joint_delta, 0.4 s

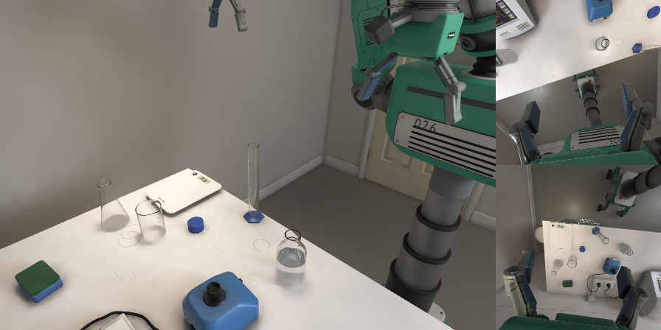R joints 155 -6 -52 68 24 -99 -44, 432 -483 529, 0 -1 -100, 0 100 -1, 116. L joints 152 -5 42 67 -15 -89 41, 468 35 452, 0 -1 -100, 0 -100 1, 116. Torso joints 385. Base. Camera 922 244 611, -53 -69 -49, -79 61 -2

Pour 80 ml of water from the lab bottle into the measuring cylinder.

R507491500511499500499500 L509509501516500506501500 B545443566
